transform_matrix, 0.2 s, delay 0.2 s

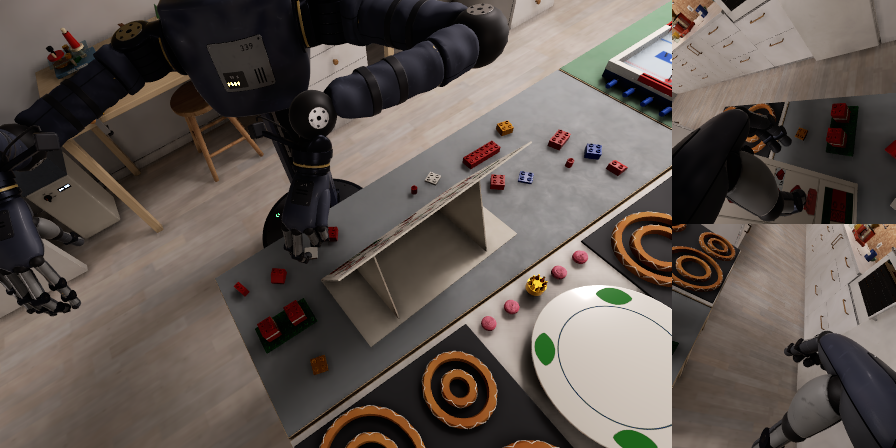R 610 -226 335, 0 0 -100, 97 25 0, 96, tips 15 -12 123, 21 106 124, 4 106 125, -13 107 122, -28 104 102. L 534 131 224, 1 1 -100, -93 37 -1, 52, tips 15 -13 124, 24 -80 125, 6 -80 125, -10 -40 66, -21 -39 60. Base. Camera 893 267 796, -55 -12 -83, 4 98 -17
right matrix: -0.254 0.967 -0.002 0.610 0.967 0.254 -0.002 -0.226 -0.002 -0.003 -1.000 0.335; gripper: 0.096; thumb: 0.015 -0.012 0.123; index: 0.021 0.106 0.124; middle: 0.004 0.106 0.125; ring: -0.013 0.107 0.122; little: -0.028 0.104 0.102
left matrix: -0.368 -0.930 0.013 0.534 -0.930 0.368 0.006 0.131 -0.010 -0.010 -1.000 0.224; gripper: 0.052; thumb: 0.015 -0.013 0.124; index: 0.024 -0.080 0.125; middle: 0.006 -0.080 0.125; ring: -0.010 -0.040 0.066; little: -0.021 -0.039 0.060
base: 0.000 0.000 0.000

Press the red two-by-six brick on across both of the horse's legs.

right matrix: -0.254 0.967 -0.002 0.610 0.967 0.254 -0.003 -0.226 -0.002 -0.003 -1.000 0.334
left matrix: -0.625 -0.781 0.007 0.480 -0.781 0.625 0.003 0.187 -0.007 -0.004 -1.000 0.236; middle: 0.006 -0.081 0.125; little: -0.022 -0.039 0.060
